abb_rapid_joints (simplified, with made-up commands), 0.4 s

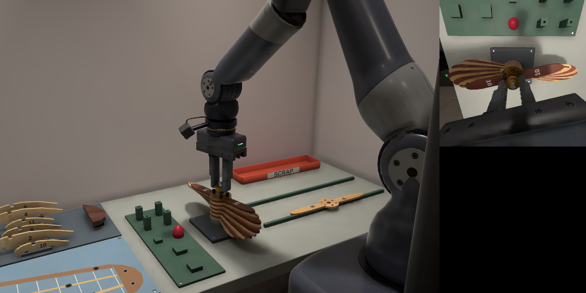R joints -13 38 93 0 48 86, 484 103 109, 0 1 -100, 96 29 1, 24. Torso joints 519. Base. Camera -277 539 476, 83 -47 -30, -50 -87 0
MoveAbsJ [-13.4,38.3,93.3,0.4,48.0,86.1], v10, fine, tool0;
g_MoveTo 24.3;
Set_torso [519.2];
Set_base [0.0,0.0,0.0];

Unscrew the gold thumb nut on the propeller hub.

MoveAbsJ [-13.4,38.2,93.5,0.4,47.9,35.3], v10, fine, tool0;
g_MoveTo 18.4;
Set_base [0.1,-0.1,0.0];
